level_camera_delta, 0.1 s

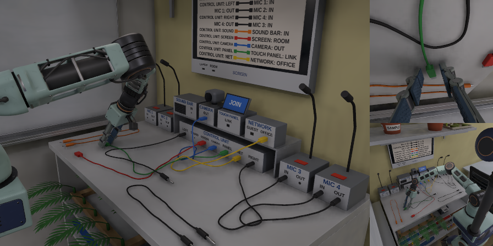R -306 464 1181, -48 82 30, -52 0 -85, 36. Base. Camera 1309, 0 32 95, 100 0 0

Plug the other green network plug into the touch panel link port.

R500502500500499500490 B500500500
